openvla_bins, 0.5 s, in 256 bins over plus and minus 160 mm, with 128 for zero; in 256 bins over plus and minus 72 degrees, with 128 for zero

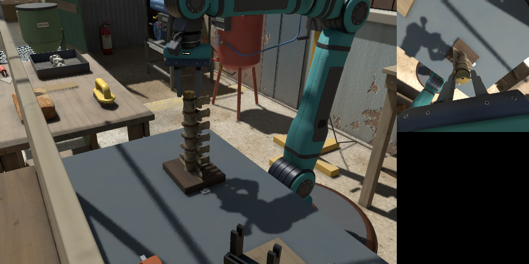R -25 -104 895, 1 89 46, -100 -3 9, 36. Camera 579, 0 -89 -46

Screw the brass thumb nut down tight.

128 128 128 128 33 79 84
